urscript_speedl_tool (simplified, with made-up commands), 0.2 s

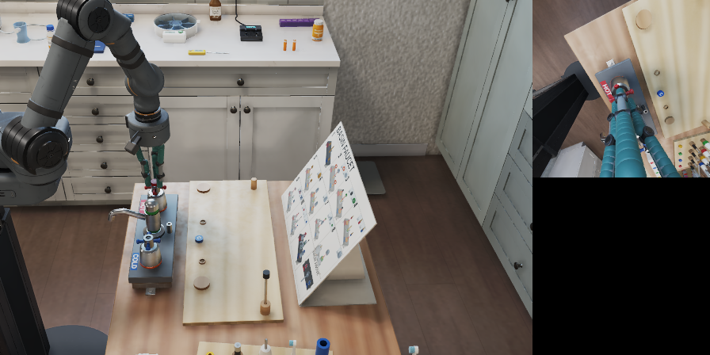R -262 951 1235, 0 100 0, 92 0 39, 20. Base. Camera 1093, 2 60 80, 100 -4 0

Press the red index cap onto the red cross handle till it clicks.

speedl(in_tool([0.000, 0.000, -0.030, 0.00, 0.00, 0.00]), a=5)
rq_move(235)
set_base([0.000, 0.000, 0.00])
